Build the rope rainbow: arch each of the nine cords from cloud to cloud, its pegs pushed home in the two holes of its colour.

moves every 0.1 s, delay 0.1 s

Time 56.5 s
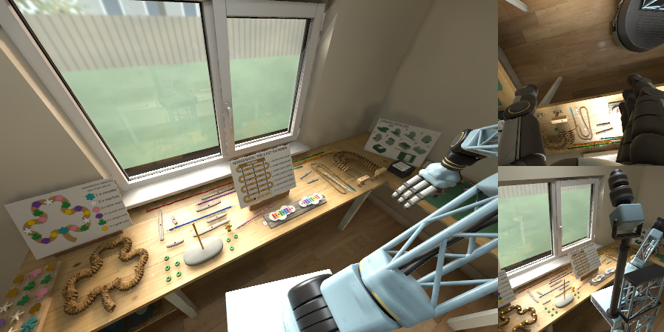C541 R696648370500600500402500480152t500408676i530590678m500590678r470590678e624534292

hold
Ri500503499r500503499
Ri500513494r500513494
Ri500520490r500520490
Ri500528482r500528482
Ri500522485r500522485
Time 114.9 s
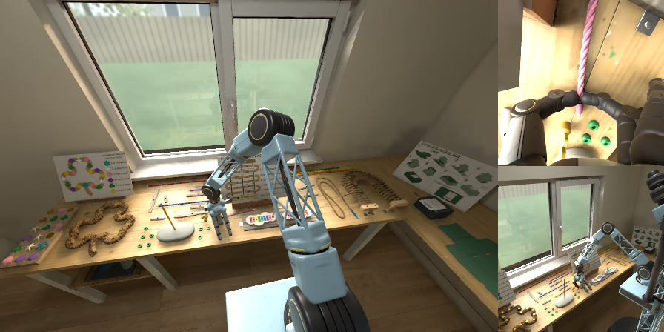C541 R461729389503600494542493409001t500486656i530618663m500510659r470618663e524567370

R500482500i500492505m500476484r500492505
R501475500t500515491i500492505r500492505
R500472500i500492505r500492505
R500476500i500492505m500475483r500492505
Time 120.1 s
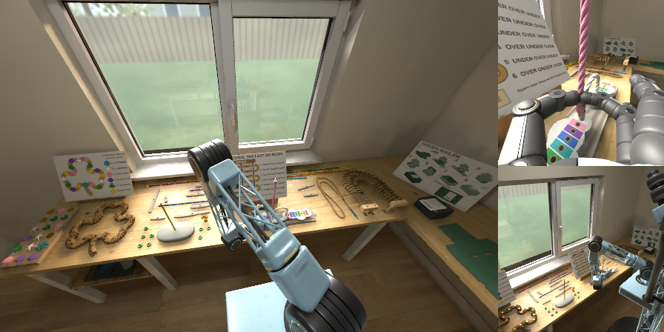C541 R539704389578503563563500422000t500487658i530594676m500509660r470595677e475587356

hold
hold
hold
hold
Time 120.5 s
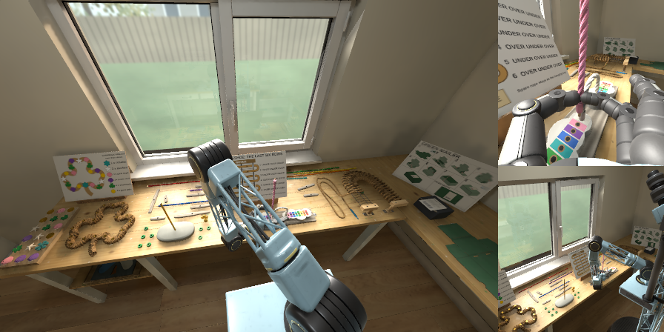C541 R539704389578503563563500422000t500487658i530594676m500509660r470595677e475587356

hold
hold
hold
hold
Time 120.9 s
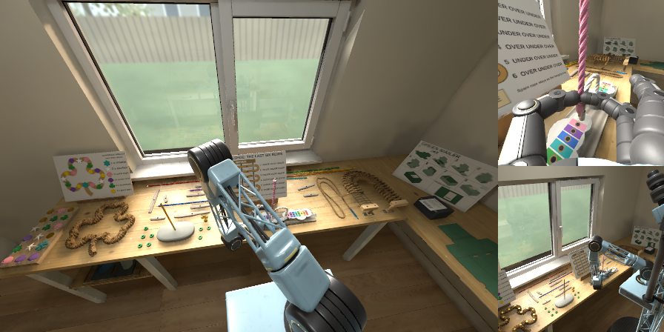C541 R539704389578503563563500422000t500487658i530594676m500509660r470595677e475587356

R495504497
R491508495
R493508497
R500506501
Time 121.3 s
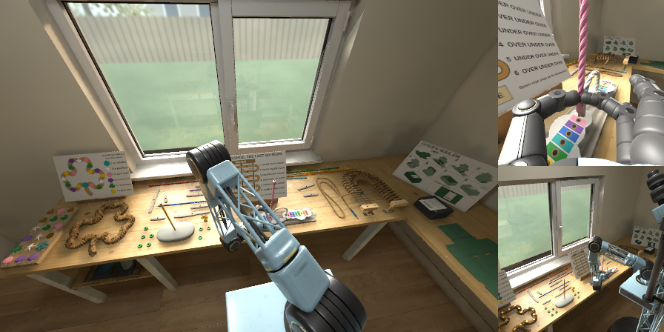C541 R537706388578503563563500422000t500487658i530594676m500509660r470595677e474589355

R504505503
R504505503
R503504502
R503503501
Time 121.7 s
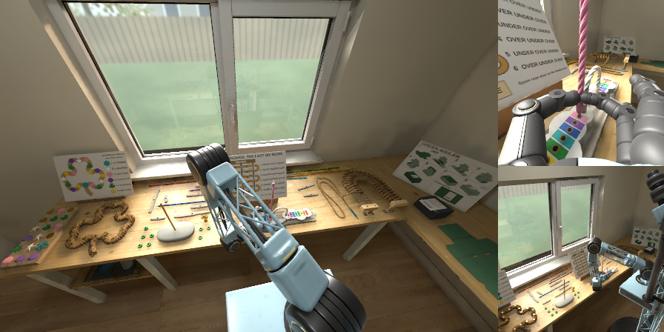C541 R538708389578503563563500422000t500487658i530594676m500509660r470595677e474591356

R502502501
R501502501
R500503500
R500504499
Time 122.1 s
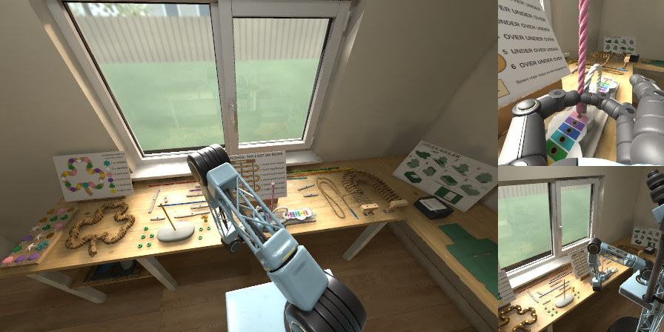C541 R538710390578503563563500422000t500487658i530594676m500509660r470595677e474593357

hold
R500502500
hold
hold
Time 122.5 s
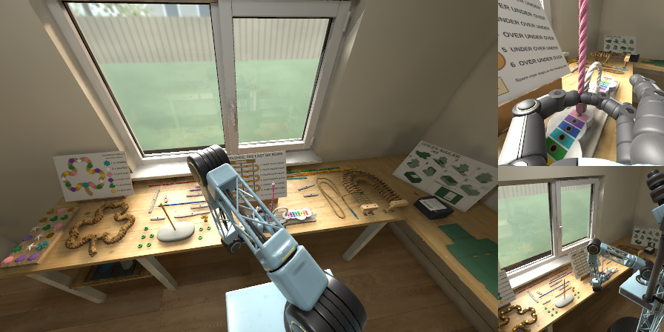C541 R538710389578503563563500422000t500487658i530594676m500509660r470595677e473594357

R500502500499500501500
R500503500499500502500
R501505500499500502500
R501506500499500501500
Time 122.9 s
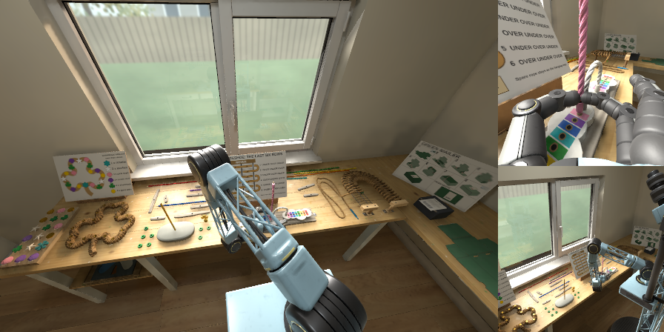C541 R538711389578505563563500422000t500487658i530594676m500509660r470595677e474593357

R500508499499500501500
R500509500
R500509500
R501507500
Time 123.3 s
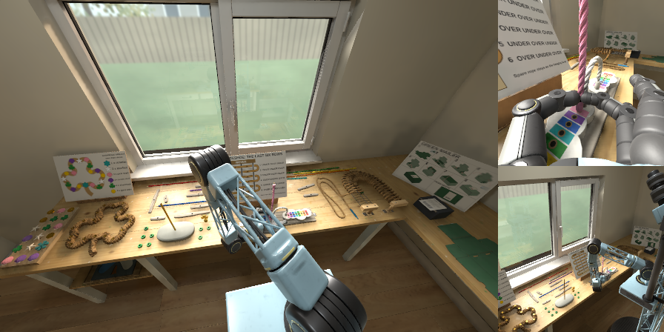C541 R538713389578507562563501422000t500487658i530594676m500509660r470595677e474594358

hold
hold
hold
Rt500514491i500503499m500477484r500503498
R500505500t500503495i500512494m500491492r500514492
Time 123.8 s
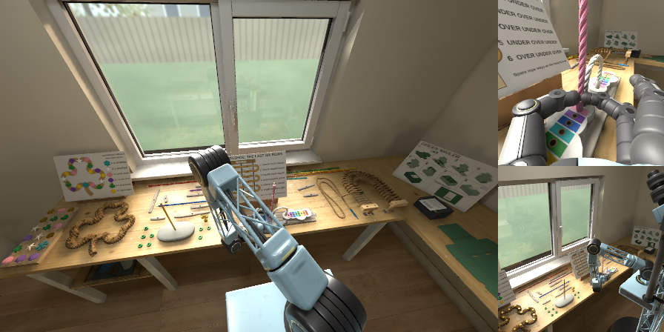C541 R538713390578507562563501422000t500487658i530594676m500509660r470595677e474594358

R500503500t500492500i500522488m500508498r500520489
R500502500t500487502i500521487m500514500r500522487
R500501500t500488501i500516489m500514500r500517488
R500498500i500512490r500508493
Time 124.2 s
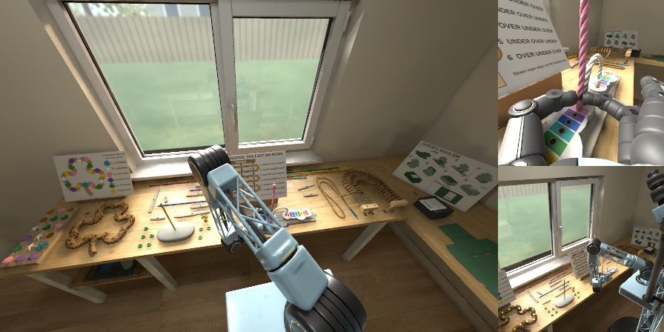C541 R538714389578507562563500422016t500479658i530615665m500518659r470617664e474594357

R497496497t500497499m500504500r500505496
R494494495501500501500i500505496r500504496
R491489493505500504500m500499500e500489495
R490482492511501508500
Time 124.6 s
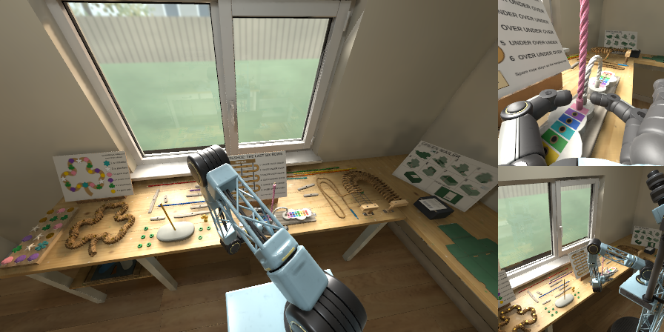C541 R537712388578507563563501422028t500473657i530624657m500525660r470623659e473593356

R490472492519502514500
R489463493526502519500
R491457493532503523500
R491454494535503526500e508457476
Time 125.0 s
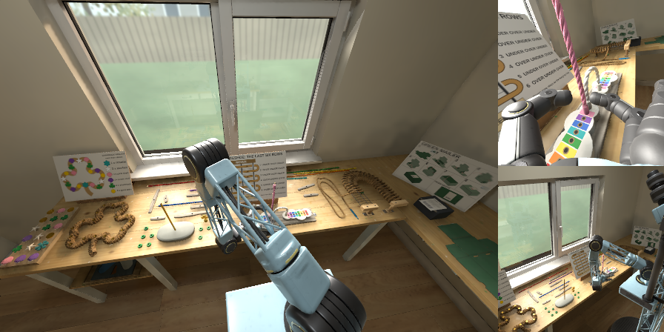C541 R533701385578506563558533425027t500474657i530625657m500524660r470624657e474582351

R491454494537503527500e511457476
R492456494537503527500e511460475
R492459494537502527500e509464474
R493462495537502527500
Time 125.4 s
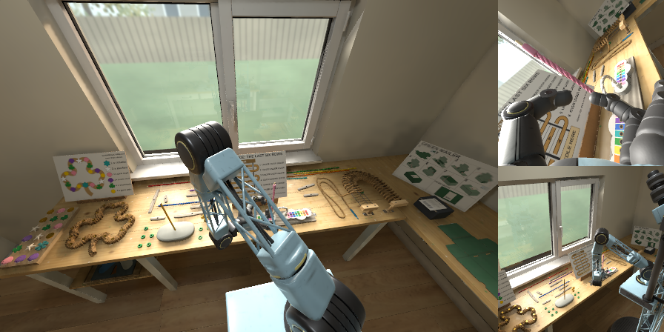C541 R529682382578505563530585456027t500474657i530625657m500524660r470625657e478563340

R494466496537502527500
R494469496537502527500
R494473496537502528500
R495477497537502528500
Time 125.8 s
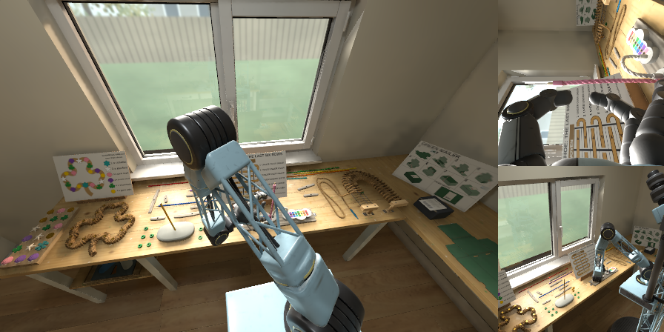C541 R526667380578504563489599508027t500474657i530625657m500524660r470625657e482549329

R497482498536502527500
R497486499535502526500
R499490500534501526500e503495493
R501494501534501525500e501497497
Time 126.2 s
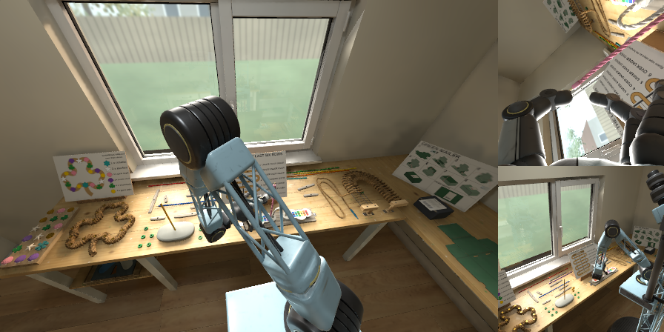C541 R524658379578503563453569555027t500474657i530625657m500524660r470625657e484543321

R503497503531501523500
R504500504528501521500
R505501504521500516500
R505501503514500510500
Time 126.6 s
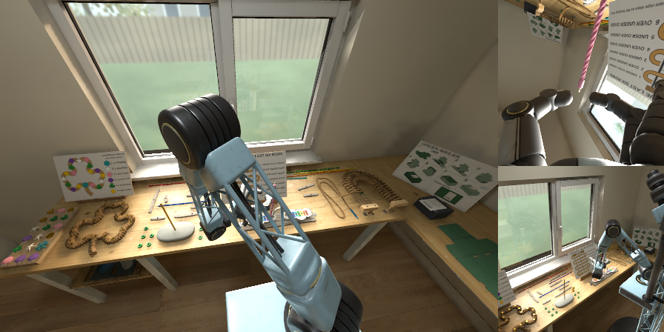C541 R525657380578502562438517577027t500474657i530625657m500524660r470625657e484542320

R503501502507500505500
R501501501502500502500
hold
R501500499500500500500
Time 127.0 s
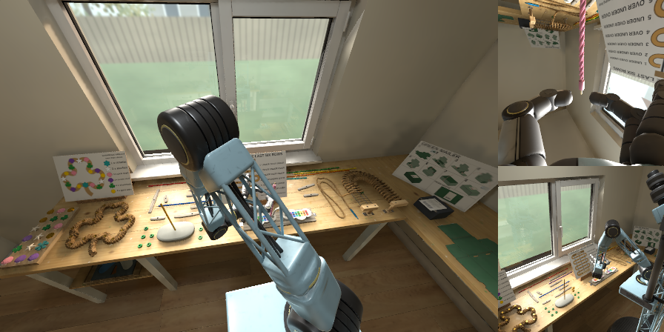C541 R526657381578501563437500578027t500474657i530625657m500524660r470625657e484543321

hold
R500500500
R502501502
R504503504499500500500
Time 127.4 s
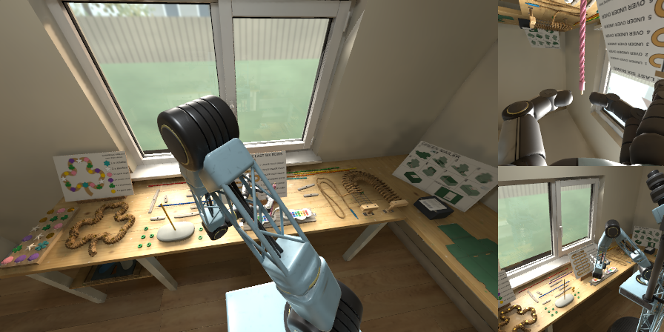C541 R526657381578501563437500578027t500474657i530625657m500524660r470625657e484543321

R508505508499500499500
R512506512499500499500
R514506514498500499500
R515505514
